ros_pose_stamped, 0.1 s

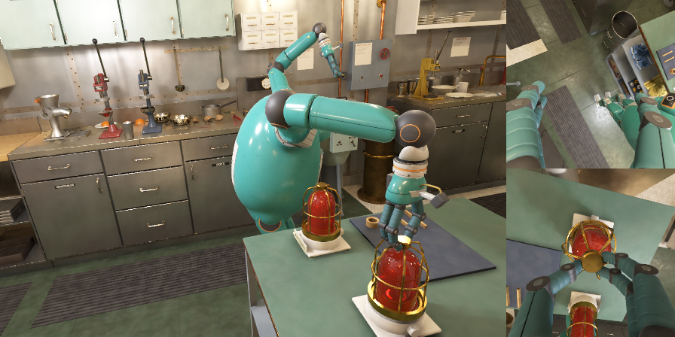R 181 -727 210, 0 -4 -100, -88 -47 2, 20, tips 0 -18 145, 12 23 146, -12 15 145. L 310 424 437, 34 -28 -90, -29 -94 18, 126, tips 0 75 145, 12 -74 147, -12 -74 147. Base. Camera -107 -1308 617, -2 93 -37, 100 0 -6
right_pose: {position: {x: 0.1815, y: -0.7274, z: 0.2103}, orientation: {x: 0.857, y: -0.516, z: 0.008, w: 0.018}}
right_gripper: {position: 0.0200}
right_thumb: {thumb_x: 0.0000, thumb_y: -0.0181, thumb_z: 0.1449}
right_index: {index_x: 0.0115, index_y: 0.0228, index_z: 0.1464}
right_middle: {middle_x: -0.0115, middle_y: 0.0153, middle_z: 0.1455}
left_pose: {position: {x: 0.3101, y: 0.4241, z: 0.4368}, orientation: {x: 0.966, y: -0.125, z: 0.190, w: 0.119}}
left_gripper: {position: 0.1261}
left_thumb: {thumb_x: 0.0000, thumb_y: 0.0751, thumb_z: 0.1454}
left_index: {index_x: 0.0115, index_y: -0.0741, index_z: 0.1465}
left_middle: {middle_x: -0.0115, middle_y: -0.0741, middle_z: 0.1465}
base: {forward: 0.0000, left: 0.0000, turn_left: 0.000}

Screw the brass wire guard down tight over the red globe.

right_pose: {position: {x: 0.1842, y: -0.7276, z: 0.2073}, orientation: {x: 0.716, y: -0.698, z: 0.000, w: 0.021}}
right_gripper: {position: 0.0050}
right_thumb: {thumb_x: 0.0000, thumb_y: 0.0039, thumb_z: 0.1351}
right_index: {index_x: 0.0115, index_y: 0.0033, index_z: 0.1395}
right_middle: {middle_x: -0.0115, middle_y: 0.0009, middle_z: 0.1397}
left_pose: {position: {x: 0.3097, y: 0.4234, z: 0.4378}, orientation: {x: 0.966, y: -0.125, z: 0.191, w: 0.119}}
base: {forward: -0.0001, left: 0.0001, turn_left: 0.000}
